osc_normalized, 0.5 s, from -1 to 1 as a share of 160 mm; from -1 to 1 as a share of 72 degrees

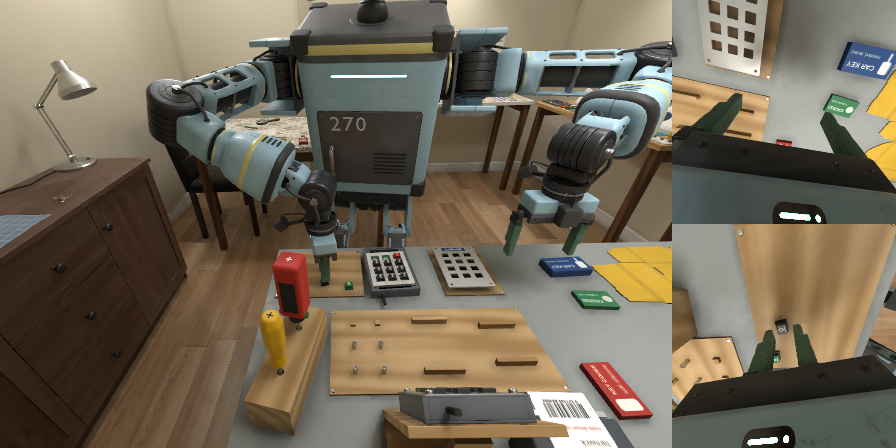R 371 -71 35, -1 1 -100, -94 -34 0, 26. L 345 371 127, 1 -1 -100, -17 99 -1, 110. Base. Camera 901 62 510, -83 -16 -53, -17 98 -3

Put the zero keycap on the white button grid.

[0.020, -0.005, -0.072, 0.000, 0.000, 0.000, 0.64, 0.000, 0.000, 0.000, 0.000, 0.000, 0.000, -1.00, 0.000, 0.000, 0.000]
